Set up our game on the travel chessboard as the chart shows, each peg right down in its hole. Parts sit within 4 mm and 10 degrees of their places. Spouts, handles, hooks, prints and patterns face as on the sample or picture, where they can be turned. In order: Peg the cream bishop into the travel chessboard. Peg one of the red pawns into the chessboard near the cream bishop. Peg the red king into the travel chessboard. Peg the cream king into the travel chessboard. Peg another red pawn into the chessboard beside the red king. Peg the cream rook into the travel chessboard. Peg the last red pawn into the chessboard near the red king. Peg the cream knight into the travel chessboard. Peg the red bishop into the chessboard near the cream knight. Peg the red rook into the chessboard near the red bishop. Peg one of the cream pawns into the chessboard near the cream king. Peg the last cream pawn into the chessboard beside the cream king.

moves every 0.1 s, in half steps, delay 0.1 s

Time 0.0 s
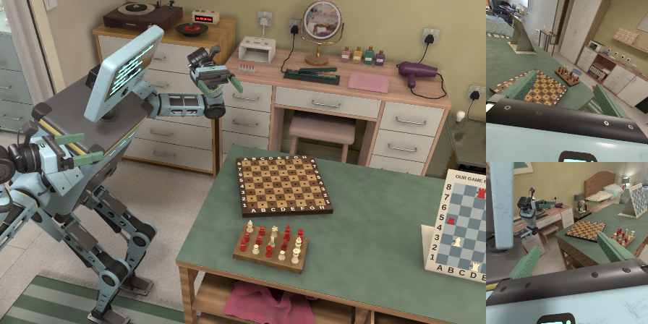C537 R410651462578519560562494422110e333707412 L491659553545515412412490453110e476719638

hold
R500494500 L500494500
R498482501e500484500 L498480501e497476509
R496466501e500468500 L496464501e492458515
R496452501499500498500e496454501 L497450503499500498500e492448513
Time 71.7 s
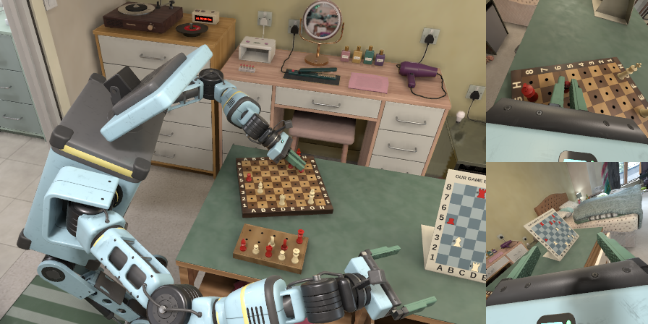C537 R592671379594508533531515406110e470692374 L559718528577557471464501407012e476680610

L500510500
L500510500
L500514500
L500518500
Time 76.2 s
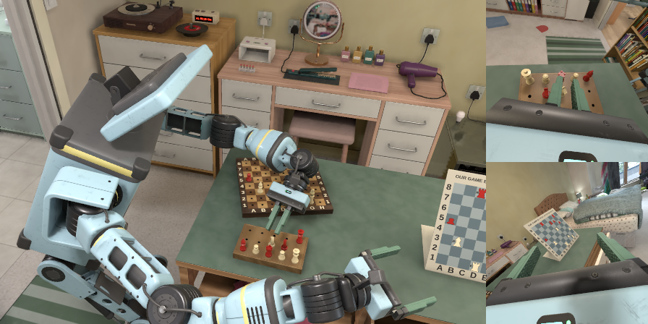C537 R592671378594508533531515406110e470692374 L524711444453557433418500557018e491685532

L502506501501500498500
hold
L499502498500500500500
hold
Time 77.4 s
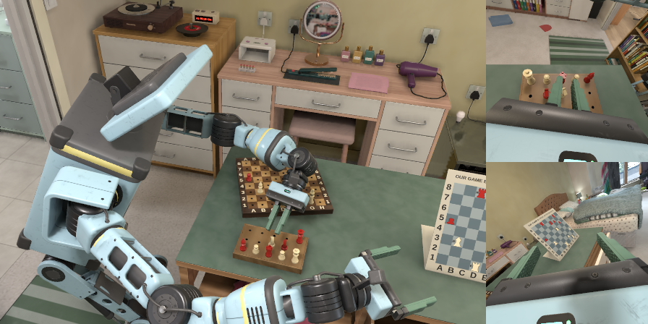C537 R592671379594508533532515406110e470692374 L524709444460559430413500550018e493684538

L502494499504470499500
L502496499504468499500
L502498499504466499500
L502500499504466499500
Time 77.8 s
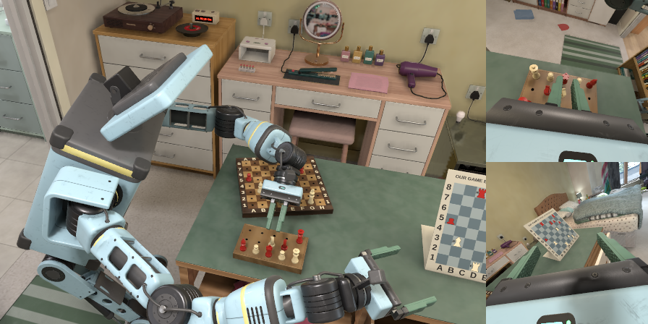C537 R592671379594508533532515406110e470692374 L524708443479562425404500527018e495683550

L502500499504468499500e502468537
L500502500504470501500
L500504500504472501500
L501506502504476501500
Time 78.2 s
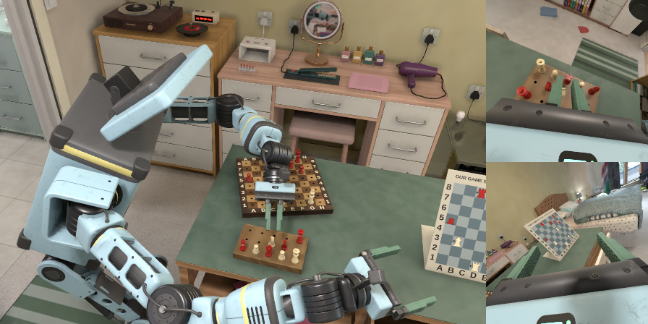C537 R592671379594508533532515406110e470692374 L524709443497565424400500504018e495676557

L500506500502482499500
L502508499502488499500
L502510499
L500508500
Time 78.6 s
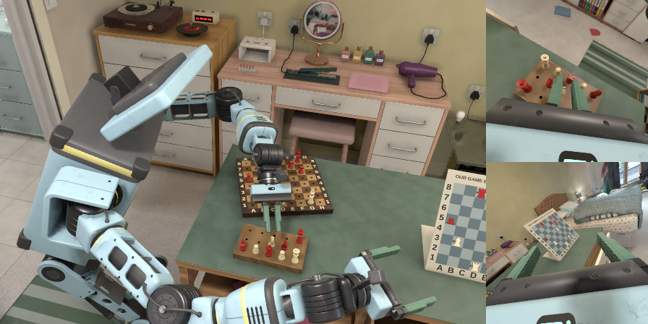C537 R592671379594508533531515406110e470692374 L525710443505566425400500494018e495673558

L500508500
hold
hold
L498500501500498500500
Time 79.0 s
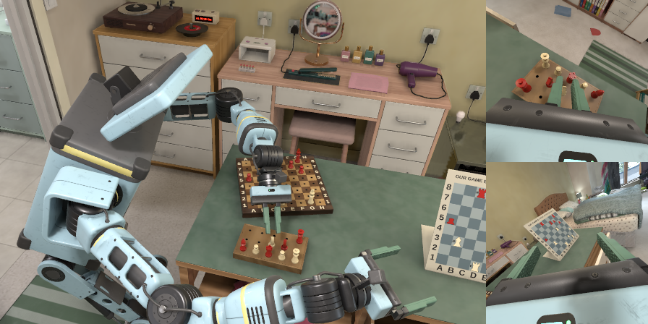C537 R592671379594508533531515406110e470692374 L525711443505566425400500494018e495673558

hold
L501500502500500500500
hold
hold
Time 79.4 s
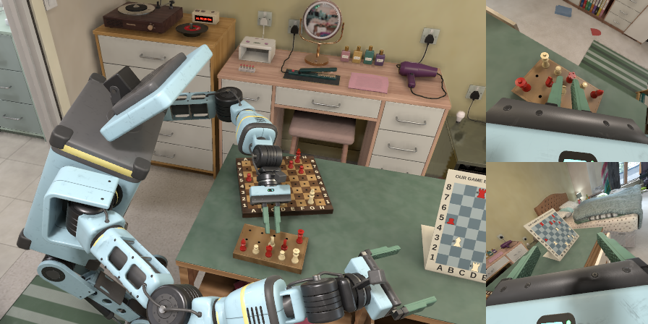C537 R592671379594508533531515406110e470692374 L525711444505566425400500493018e495673558

L502512499
L502524501500498500500
L502530501
L502530501500498500500
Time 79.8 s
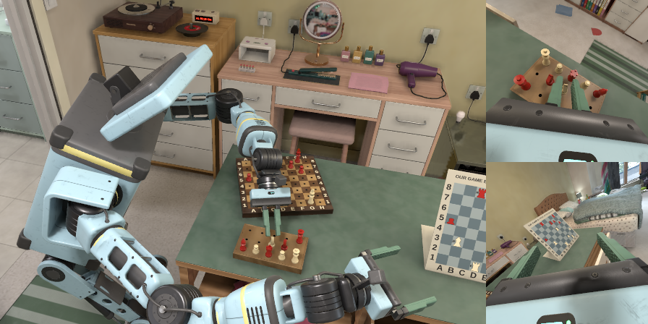C537 R592671379594508533531515406110e470692374 L525715444506566425400500492018e495674558

L500526500
L498518501
L500510500
hold
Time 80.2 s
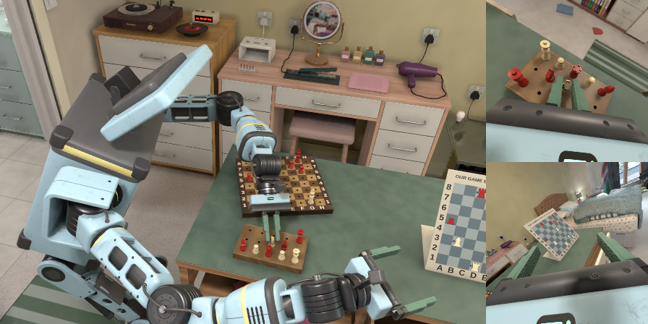C537 R592671379594508533531515406110e470692374 L525720444506566425400500492018e495677558

hold
L500498500500500500483
hold
hold
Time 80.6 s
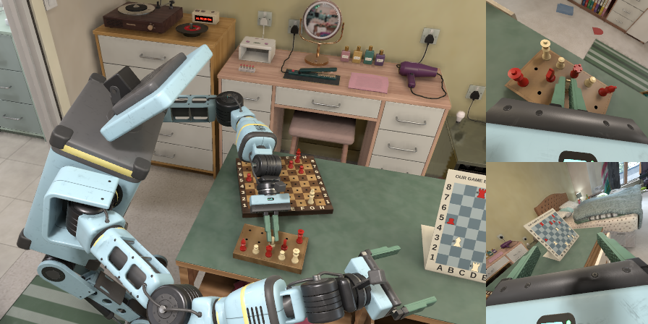C537 R592671379594508533531515406110e470692374 L525720444506566425400500492007e495677558

L500500500
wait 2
L500488500
L501472502
L503462510500494500500
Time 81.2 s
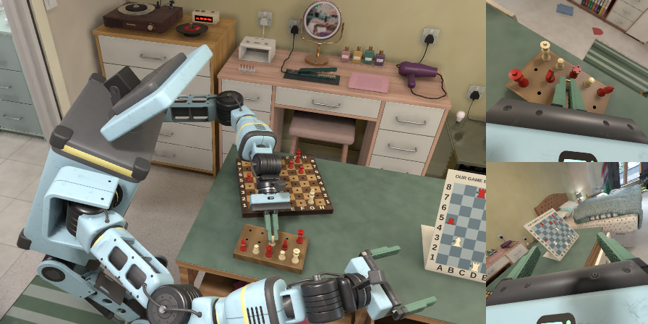C537 R592671379594508533531515406110e470692374 L525717444506566425400500492007e495676558

L503462520500488500500
L507466533500480500500
L512472549500472500500
L512476557500468500500
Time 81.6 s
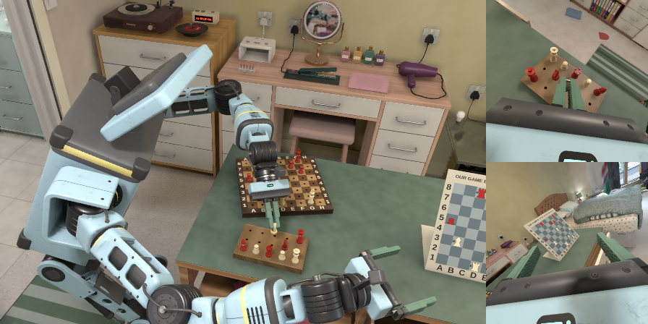C537 R592671379594508533532515406110e470692374 L527710451518566427403500476007e493665565

L513480561501464502500
L513484563499462502500
L515488562499462502500
L516490564501462502500e481468535
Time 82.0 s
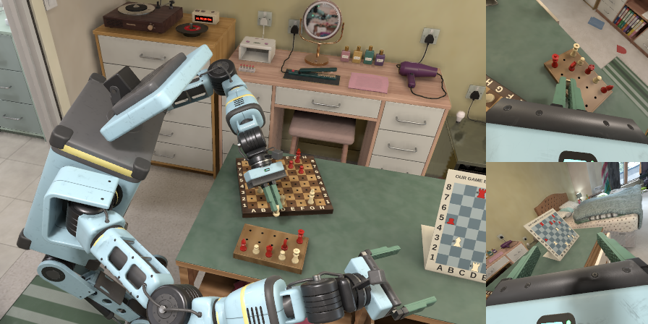C537 R592671379594508533532515406110e470692374 L531706465538565434413500450007e489653574

L516492564500462500500e482474532
L514492565500462500500
L514494565501462502500
L516494564501462502500
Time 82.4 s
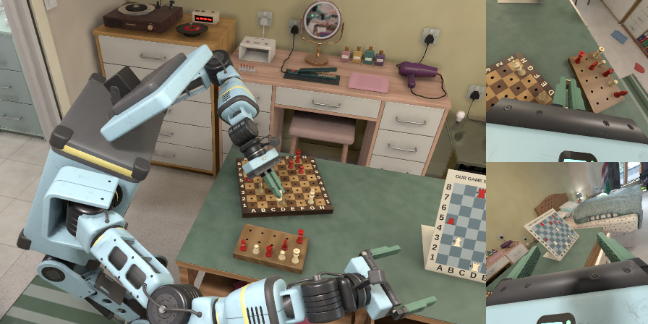C537 R592671379594508533532515406110e470692374 L534704478554565446429500430007e486649580

L516494564500462500500e489492520
L516496564500462500500e488488516
L516498564502462501500e491492513
L516500564502462501500e493492510
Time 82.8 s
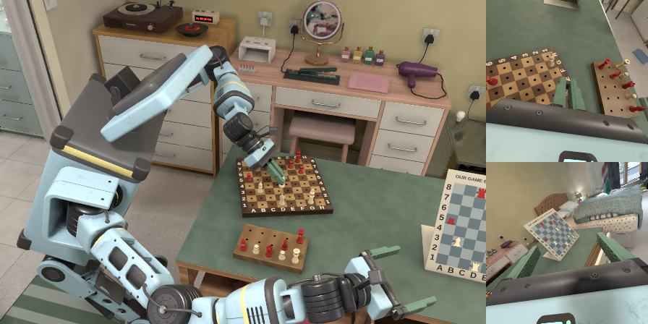C537 R592671379594508533532515406110e470692374 L538703494568565466455500410007e483648586

L516500564500462500500e493492510
L514506565500462500500
L514508565502462499500
L513514561502464499500
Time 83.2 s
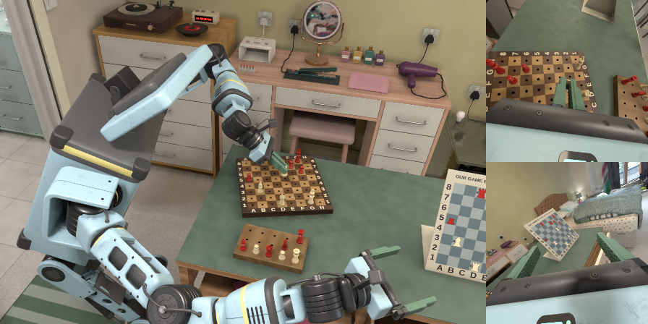C537 R592671379594508533531514406110e470692374 L541703509575564487483500401007e482647589

L512522557500466500500e502504499
L512532549500472500500
L508536537500478500500
L504534522501488502500
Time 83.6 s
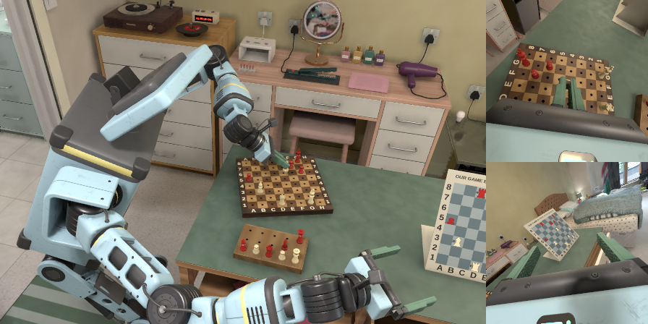C537 R592671379594508533531515406110e470692374 L544709519577564504505500400007e483650589

L502526506502496499500
L500516500
L500508500500500500500
L500504500
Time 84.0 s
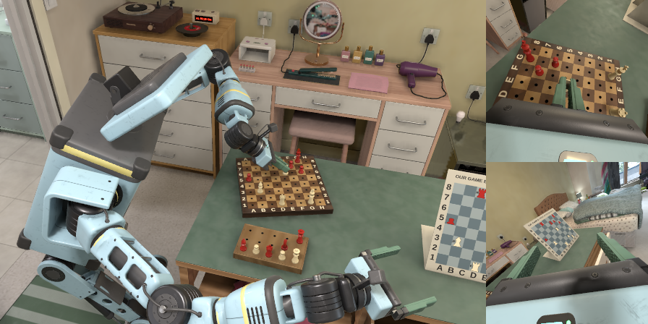C537 R592671379594508533531515406110e470692374 L544713520577564506507501400007e484652588

hold
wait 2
L500502500
L501506502
L501510502
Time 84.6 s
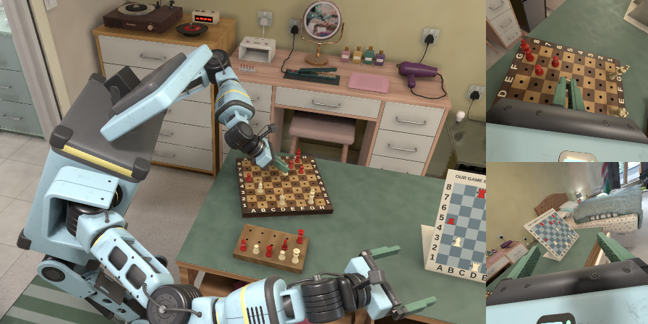C537 R592671379594508533531515406110e470692374 L544714520577564506507501400007e484653588

L501510502
L500508500
L500508500
L500510500e501498496
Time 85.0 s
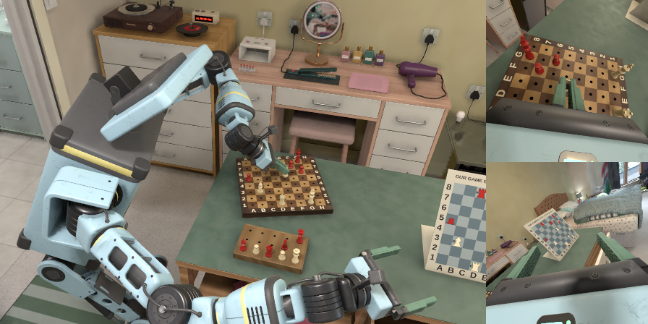C537 R592671379594508533531515406110e470692374 L544716521576564506507500400007e484654589

L500510500
L500508500
L501510502
L501510502
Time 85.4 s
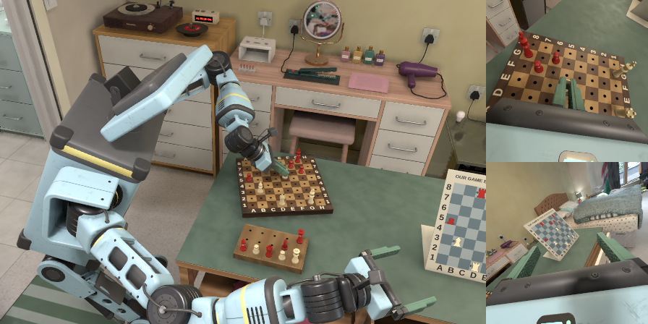C537 R592671379594508533531515406110e470692374 L544718520577564505507500400007e485654588

L501510502
L501512502
L501514502
hold
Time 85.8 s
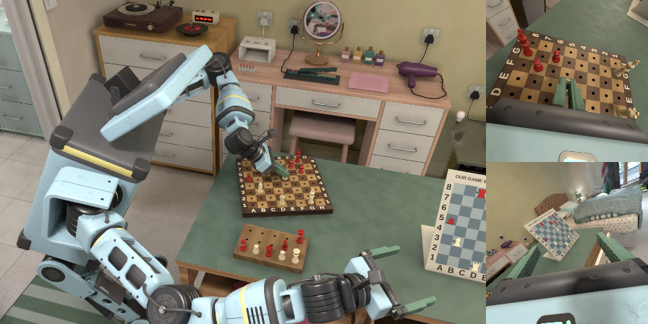C537 R592671378594508533531514406110e470692374 L544719520577564505507500400007e485655588

L501516502
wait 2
L501508502
L501504502501500504510
L501502502501500504508
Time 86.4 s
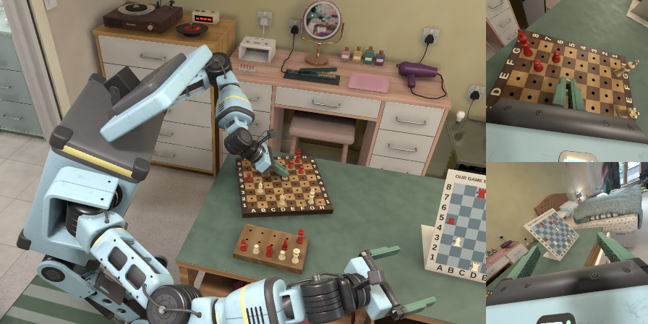C537 R592671379594508533531515406110e470692374 L544719521577564506507501400015e485655588

hold
hold
L499496498
L500488500
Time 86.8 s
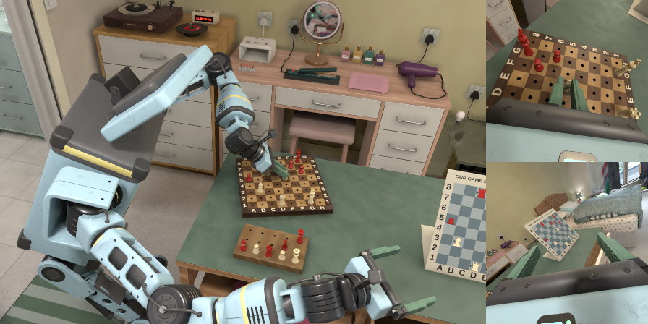C537 R592671379594508533532515406110e470692374 L544719521576564506507501400015e485655588

L500476500
L500464500
L499458496e490474501
L494464487499504498500e491472496
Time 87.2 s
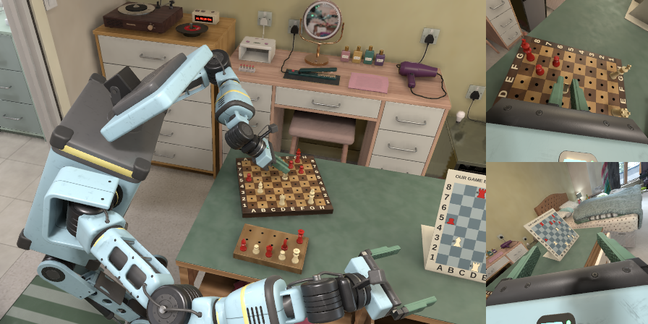C537 R592671379594508533531514406110e470692374 L544712521576564506507501400015e483651589

L488472472499508498500e497484490
L478478450500514500500e503488481
L468484430500520500500e506486469
L462486415499524498500e510488460
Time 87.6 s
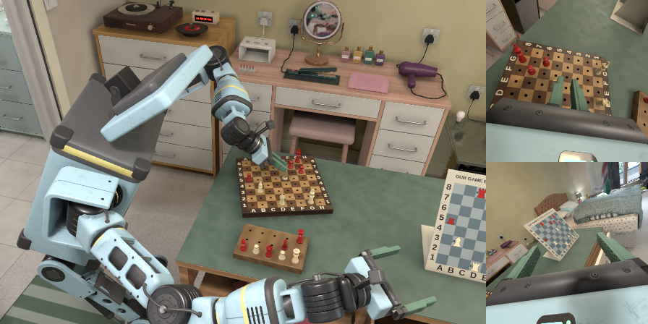C537 R592671379594508533531515406110e470692374 L539707510577564498496501400015e483647584

L457490406499526498500e512492453
L456494402499528498500e513494449
L454496403499528498508e512496447
L454496403499528498500e510496445
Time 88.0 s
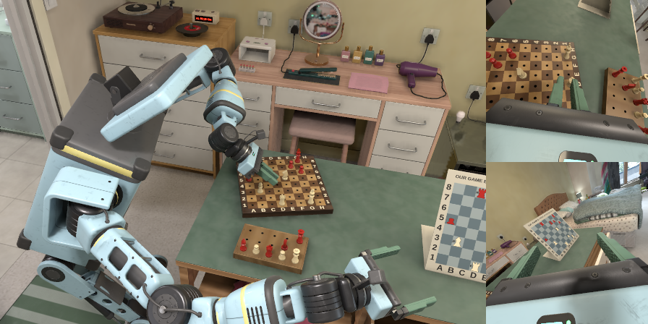C537 R592670379594508533531514406110e470692374 L529705489576563482476501403016e486646573

L454498403498528499500e509500443
L456498402498528499500e507500444
L456498402499530498500e506504440
L454500403499530498500e505506443
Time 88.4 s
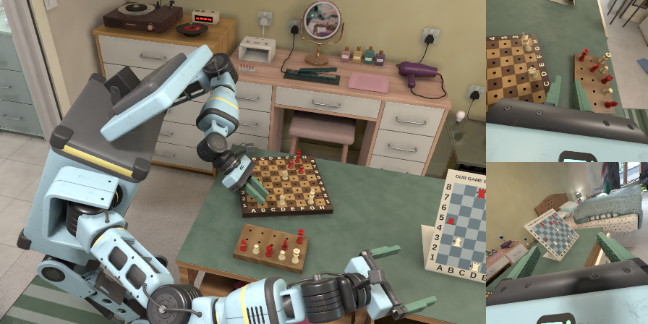C537 R592671379594508533531515406110e470692374 L519705467571562466455501411023e488646560

L455500405498528499500e502506439
L458504410498526499500
L463508421499524498500
L470510438499518498500
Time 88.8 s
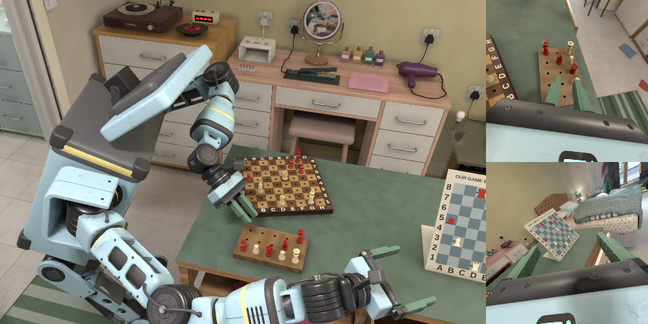C537 R592671379594508533531515406110e470692374 L510706448563561452439501421023e488648547

L476510453498514501500e499512467
L486514473498508501500e498506480
L495516489500504500500e501508489
L499512498
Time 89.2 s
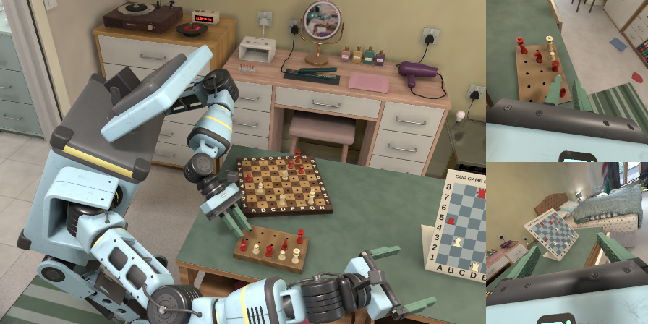C537 R592671379594508533532514406110e470692374 L506709441559561447433501426023e488650542

hold
L500502500
hold
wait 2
L501514504
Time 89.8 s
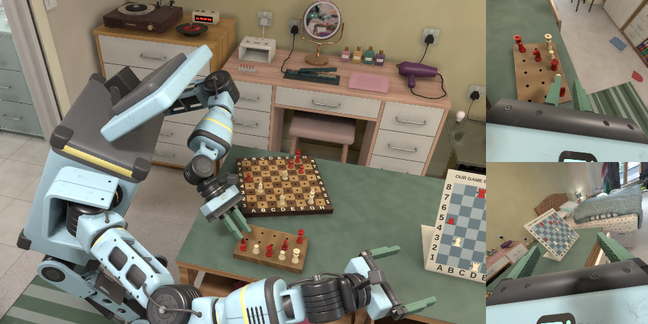C537 R592671379594508533531515406110e470692374 L506710441559561447433501426023e489651542

L503526503
L503536503
L502538501e504518493
L500530500e502512491
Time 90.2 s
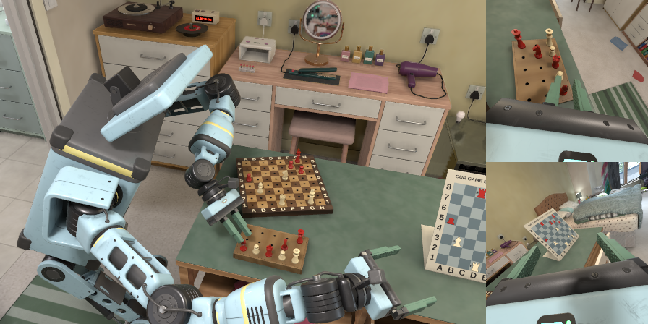C537 R592671379594508533531515406110e470692374 L507716441559561447433501426023e490655541

L500518500e503512495
L500510500
hold
hold
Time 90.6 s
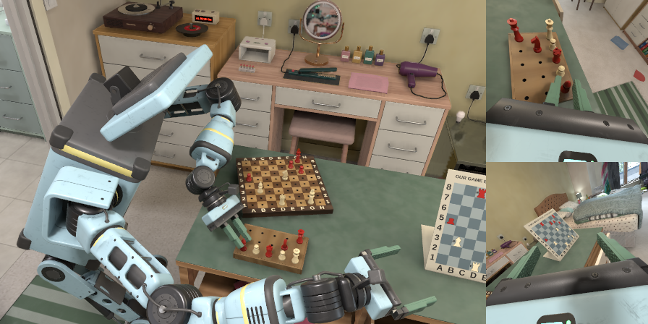C537 R592670379594508533531514406110e470692374 L507719441559561447433501426023e490657541

L500498500502500499477
hold
hold
hold
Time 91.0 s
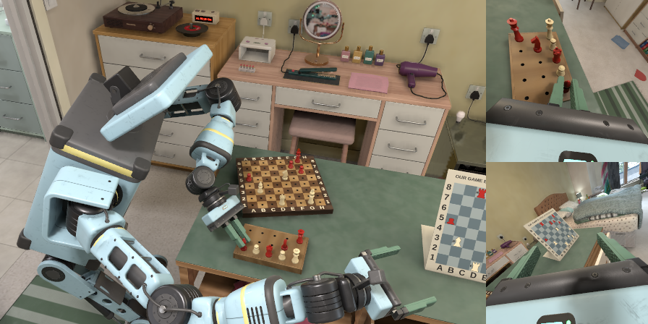C537 R592671379594508533531515406110e470692374 L507719441559561448433501426013e490657541

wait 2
L498488501
L501476502
L505468511
L509466526498498501500
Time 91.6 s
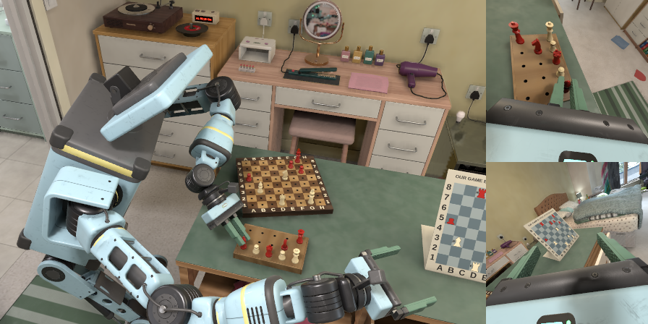C537 R592671379594508533531515406110e470692374 L507717441559561448433501426013e490655541

L520470550498494501500e497472549
L529476573500490500500
L533480588500490500500
L537484596500490500500e493484587
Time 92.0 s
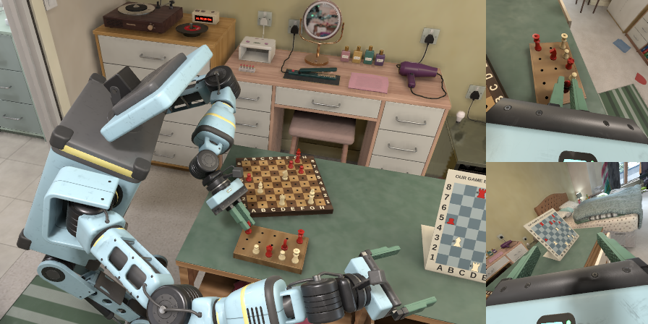C537 R592671379594508533532515406110e470692374 L512709454562561450437501422013e490650557

L538488599500488500500e488484589
L538490599500488500500e485494587
L538492599502488499500e481496588
L538494597502488499500e478500585
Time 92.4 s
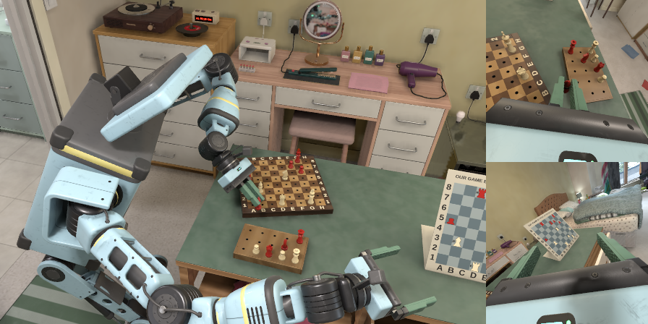C537 R592671379594508533532515406110e470692374 L520707476566560456444501417013e486648577

L538496599500488500500e473504582
L540498599500490500500e467502582
L538498599500490500500e464508579
L538498599500488500500e463512575
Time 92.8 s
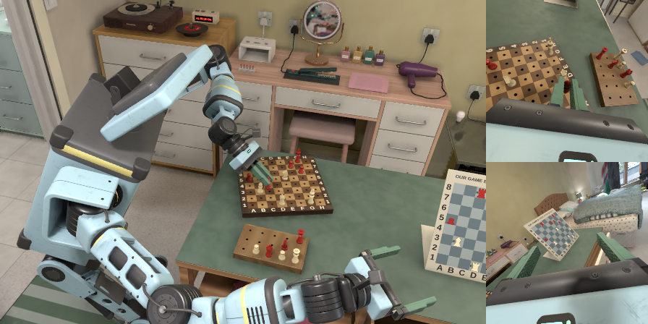C537 R592671379594508533532515406110e470692374 L529706498570561461451501413013e479649595

L538502599501488502500e461514569
L538506597500488500500e460512563
L537512596500488500500
L533514588500490500500
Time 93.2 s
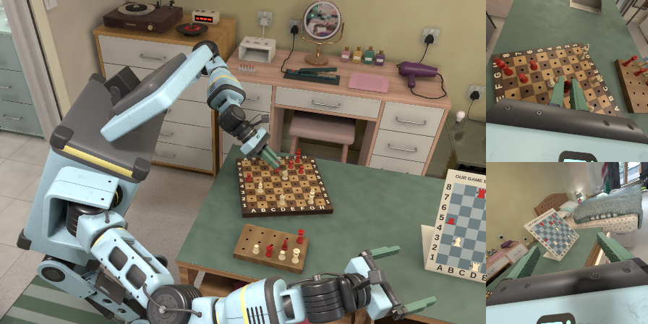C537 R592671379594508533532515406110e470692374 L538706520573561468459501409013e470652610

L526524572500492500500
L519530553500494500500e485516521
L512528528502496499500e496514509
L505522509e502516506
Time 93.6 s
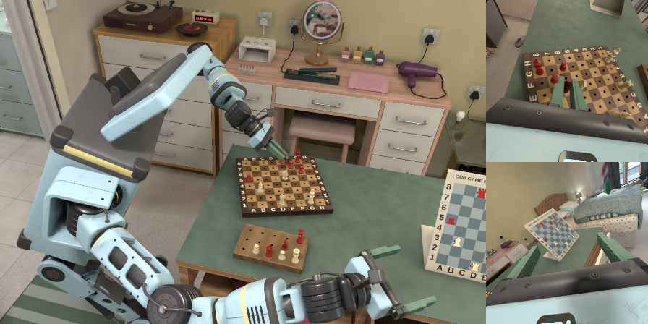C537 R592671379594508533532514406110e470692374 L543712534574561472464500407013e467657616

L501516502e502508501
hold
L500502500
hold
